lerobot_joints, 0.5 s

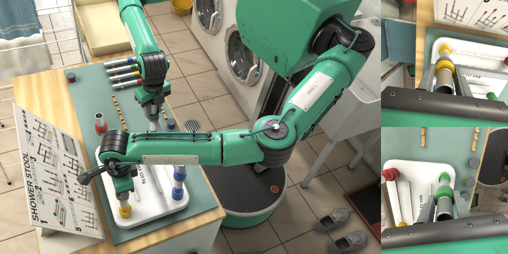R joints 78 26 -88 102 -102 89 -18, 545 -58 1039, 0 -1 -100, -100 -7 0, 36. L joints 84 18 -92 54 88 -83 24, 769 154 1037, 0 0 -100, -20 -98 0, 37. Torso joints 777. Base. Camera 921 592 1906, -41 -48 -78, -82 56 8
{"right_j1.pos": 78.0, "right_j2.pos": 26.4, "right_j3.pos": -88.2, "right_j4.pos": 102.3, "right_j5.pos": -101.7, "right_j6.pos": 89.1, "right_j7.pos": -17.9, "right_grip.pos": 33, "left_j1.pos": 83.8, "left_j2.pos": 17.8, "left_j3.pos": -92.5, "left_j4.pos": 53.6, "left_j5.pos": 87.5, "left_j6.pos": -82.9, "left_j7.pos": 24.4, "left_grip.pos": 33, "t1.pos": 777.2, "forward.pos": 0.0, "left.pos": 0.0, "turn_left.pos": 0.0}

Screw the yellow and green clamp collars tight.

{"right_j1.pos": 74.7, "right_j2.pos": 26.2, "right_j3.pos": -84.7, "right_j4.pos": 102.4, "right_j5.pos": -104.2, "right_j6.pos": 91.3, "right_j7.pos": 44.5, "right_grip.pos": 28, "left_j1.pos": 83.8, "left_j2.pos": 17.7, "left_j3.pos": -92.6, "left_j4.pos": 53.5, "left_j5.pos": 87.6, "left_j6.pos": -82.6, "left_j7.pos": -35.6, "left_grip.pos": 28, "t1.pos": 779.1, "forward.pos": 0.1, "left.pos": 0.1, "turn_left.pos": 0.0}
